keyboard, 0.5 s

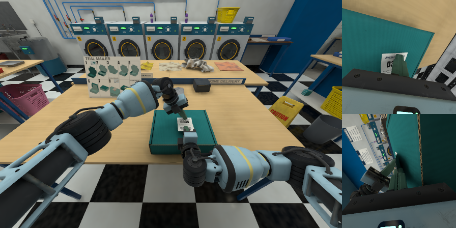R 71 409 346, 0 24 97, -1 97 -24, 0. L 72 413 435, 52 85 -1, 85 -52 -1, 0. Base. Head 0 42. Camera 513, 0 67 74, 100 0 0

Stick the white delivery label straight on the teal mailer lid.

L> f4
